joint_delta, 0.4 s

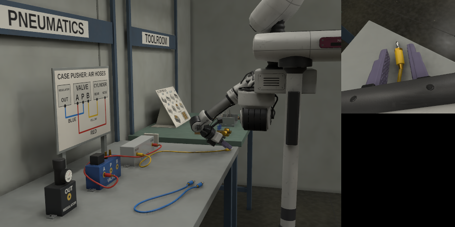R joints 92 112 -124 108 -106 98 152, 420 -472 27, -59 -55 -59, -68 74 -1, 30. Torso joints 629. Base. Camera 131 1395 468, 30 -94 -14, -95 -30 -1

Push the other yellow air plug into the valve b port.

R494487489494491496507470 B500500500
